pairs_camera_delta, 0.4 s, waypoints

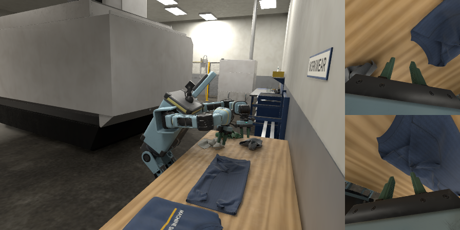R 347 193 1565, -19 98 10, 45 18 -88, 43. L 556 164 1686, 3 100 -1, -97 3 -25, 41. Base. Camera 1449, 2 -98 -20

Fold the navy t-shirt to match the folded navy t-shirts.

R: position x=+9 y=+15 z=+61 rotation rx=-7.6 ry=-24.2 rz=+4.0 grip=-3 | L: position x=-5 y=+43 z=-64 rotation rx=-9.8 ry=+21.8 rz=+5.2
